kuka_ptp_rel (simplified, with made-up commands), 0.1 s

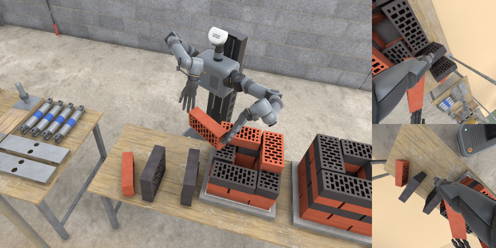R joints 134 32 -98 67 -62 64 34, 591 167 510, 85 44 -29, -26 -12 -96, 28, tips 58 103 74, 33 143 96, 6 153 102, -22 145 96. L joints 72 96 -52 63 -45 82 -66, 612 416 529, 60 -79 -9, -8 -17 98, 28, tips 58 -103 74, 33 -143 96, 6 -153 101, -23 -151 87. Torso joints 477. Base. Camera 1416 838 1455, -54 -43 -72, -66 75 5

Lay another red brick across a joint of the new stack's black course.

R: PTP_REL {A1 -0.11, A2 0.07, A3 -0.01, A4 -0.01, A5 0.01, A6 -0.04, A7 -0.10}
R: GRIP(28.0)
L: PTP_REL {A1 0.14, A2 -0.18, A3 -0.04, A4 -0.09, A5 -0.18, A6 0.02, A7 0.10}
L: GRIP(28.3)
SET_base({forward -16.2, left -0.3, turn_left 2.31})
